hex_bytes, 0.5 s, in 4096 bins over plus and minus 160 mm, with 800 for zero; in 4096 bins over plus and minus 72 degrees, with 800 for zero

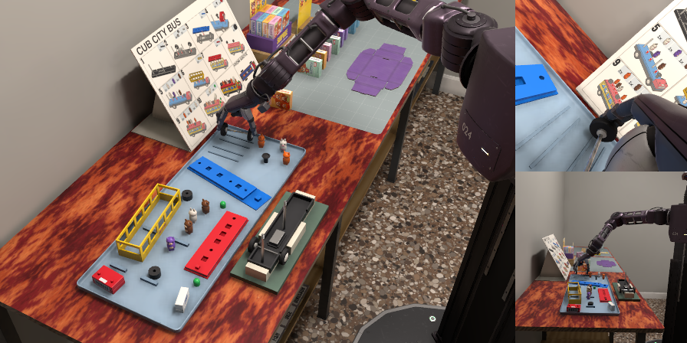R -48 928 1227, 0 100 0, -95 0 30, 80, tips 13 -6 104, 20 88 105, 5 85 105, -8 34 51, -17 33 46. Base. Camera 987, 0 66 75, 100 0 0

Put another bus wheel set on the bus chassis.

ABB6E875D80380846D2FC8008008008008008008008008007F47FF7EC7FD80E7F9800800800
